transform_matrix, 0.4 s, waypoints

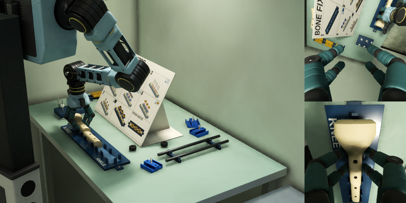R 244 36 41, 1 -2 -100, 95 -31 2, 24, tips 19 -20 130, 19 20 130, -19 18 130, -19 -18 130. L 423 120 402, 0 0 -100, -100 -1 0, 42, tips 19 29 131, 19 -29 131, -19 -29 131, -19 28 131. Base. Camera -822 -1246 795, 71 60 -37, 65 -76 0
right matrix: 0.307 0.952 0.012 0.244 0.952 -0.307 -0.021 0.036 -0.016 0.018 -1.000 0.041; gripper: 0.024; thumb: 0.019 -0.020 0.130; index: 0.019 0.020 0.130; middle: -0.019 0.018 0.130; ring: -0.019 -0.018 0.130
left matrix: 0.010 -1.000 0.002 0.423 -1.000 -0.010 -0.001 0.120 0.001 -0.002 -1.000 0.402; gripper: 0.042; thumb: 0.019 0.029 0.131; index: 0.019 -0.029 0.131; middle: -0.019 -0.029 0.131; ring: -0.019 0.028 0.131
base: 0.000 0.000 0.000

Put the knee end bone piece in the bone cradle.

right matrix: 0.307 0.952 0.012 0.244 0.951 -0.307 -0.020 0.036 -0.015 0.017 -1.000 0.028; gripper: 0.009; thumb: 0.019 0.000 0.122; index: 0.018 -0.015 0.110; middle: -0.020 -0.013 0.113; ring: -0.020 0.012 0.114
left matrix: 0.010 -1.000 0.001 0.422 -1.000 -0.010 0.000 0.120 0.000 -0.001 -1.000 0.402; middle: -0.019 -0.028 0.130
